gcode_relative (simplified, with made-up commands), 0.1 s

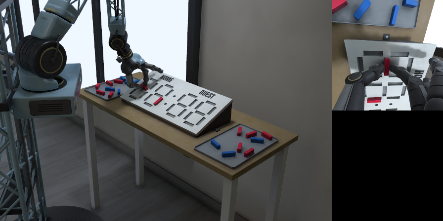R 442 448 88, 39 22 -89, 72 54 45, 10, tips 0 -20 176, 30 111 167, 0 13 179, -30 111 168. Base. Camera 331 -1405 822, 11 90 -43, 99 -12 1

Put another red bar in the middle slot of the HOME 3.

G91 G1 X-0.3 Y-0.5 Z-0.9 A0.0 B0.0 C0.0 S0.0
